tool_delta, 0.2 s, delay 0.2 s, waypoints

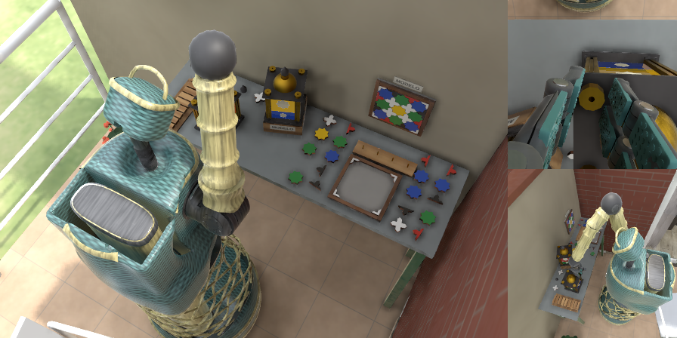R -230 1489 1102, 0 100 0, -69 0 73, 28. Base. Camera 1678, -5 87 49, 100 6 0

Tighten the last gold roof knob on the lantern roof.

R499498494500500400500 B500500500
